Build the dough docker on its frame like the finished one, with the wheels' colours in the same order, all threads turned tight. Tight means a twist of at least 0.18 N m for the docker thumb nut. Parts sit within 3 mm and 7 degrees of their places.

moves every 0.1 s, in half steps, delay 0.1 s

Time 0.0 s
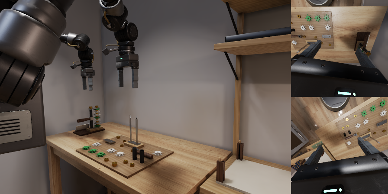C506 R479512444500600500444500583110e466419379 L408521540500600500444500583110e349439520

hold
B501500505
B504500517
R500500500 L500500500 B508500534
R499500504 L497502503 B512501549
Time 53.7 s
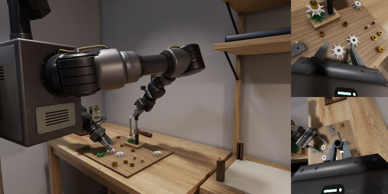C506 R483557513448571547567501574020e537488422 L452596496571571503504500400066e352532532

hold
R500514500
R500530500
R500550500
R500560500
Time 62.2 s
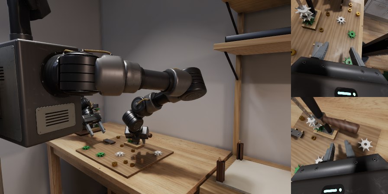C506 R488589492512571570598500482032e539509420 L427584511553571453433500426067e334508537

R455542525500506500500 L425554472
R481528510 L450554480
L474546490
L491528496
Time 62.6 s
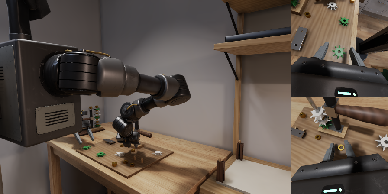C506 R480596497515571569598500478032e528515434 L413594506553570452433500426067e322513534

L498512499
hold
hold
hold
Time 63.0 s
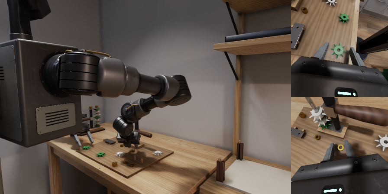C506 R480596497515571569598500479032e528516434 L413596506552571452433500426067e322515534

hold
hold
R500508500
R500516500
R500522500
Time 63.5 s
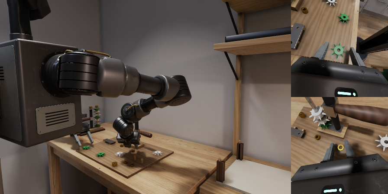C506 R480597497515571569598500479032e528516433 L413596506552571452433500426067e322515534

R500518500
R500514500
R500508500
hold
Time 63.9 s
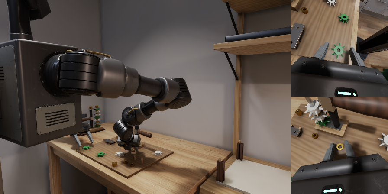C506 R480601497515571569598500479032e528518433 L413596506552571452433500426067e322515534

hold
hold
R501500498500500500480
hold
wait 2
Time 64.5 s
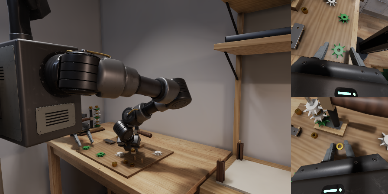C506 R480601497515571569598500479023e528519433 L413596506552571452433500426067e322515534

hold
hold
R497486501500500500492
R496464505
R494436510500504500500e484458530
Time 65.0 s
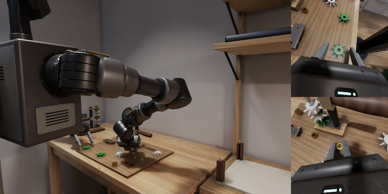C506 R480600497515571569598500479019e528518433 L413596506552571452433500426067e322515534

R491416516500512500500e460440557
R489402522498522499500e427420585
R490396526498530499500e396382603
R492394531499538497500e371348597 Le504494501
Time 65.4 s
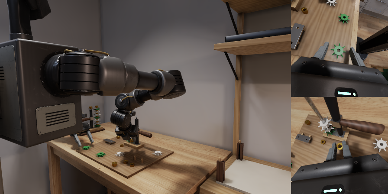C506 R478585499519571568596501472019e522508442 L413596506552571452433500426067e322514534

R493392534500540496500e365330573
R491390537501540498500e371334543
R491402539501538498500e376356519
R492410551500534500500e389378503
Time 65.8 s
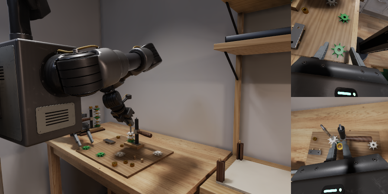C506 R476565506536571561586500449019e498477456 L413596506552571452433500426067e322514534

R496428563498528499500e418424499
R500456565500518500500e454474503
R501496550500508500500e478512511
R503520529e493524512
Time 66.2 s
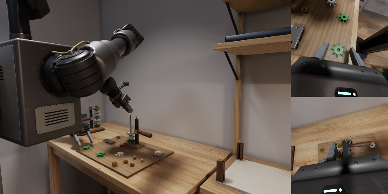C506 R475550517547571552574500433019e481461457 L413596506552571452433500426067e322514534

R501520513e496518509
hold
R498502499
hold
